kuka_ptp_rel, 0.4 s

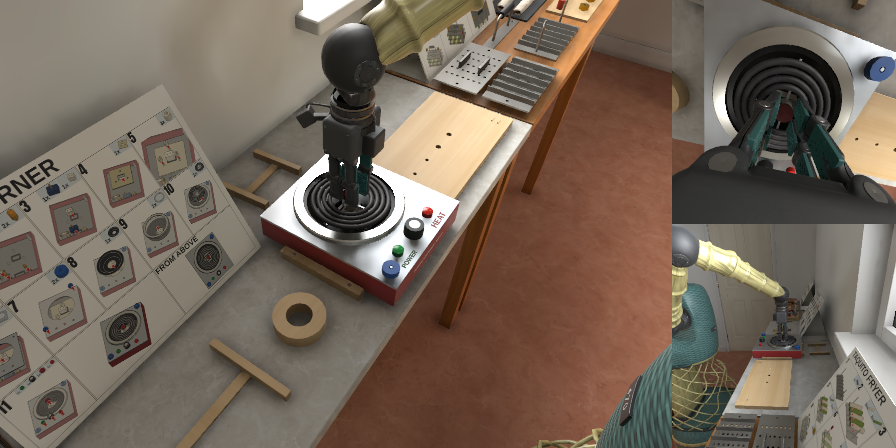R joints 137 31 43 112 -56 -62 56, 668 -123 92, 0 0 -100, 0 -100 0, 20. Torso joints 464. Camera 355 396 664, 37 -57 -74, -83 -56 1

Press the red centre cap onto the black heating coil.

PTP_REL {A1 -0.33, A2 -0.16, A3 -0.12, A4 -0.01, A5 -0.18, A6 0.33, A7 0.11}
GRIP(35.2)
